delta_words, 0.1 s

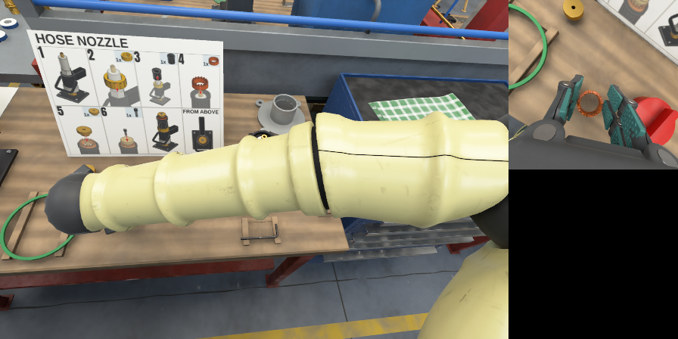R -236 549 229, -16 92 37, 91 -1 41, 44. Camera 599, 10 84 54, 99 -11 0

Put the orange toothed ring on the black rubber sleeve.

R right 23 up 38 away 8 cw 4 close 10
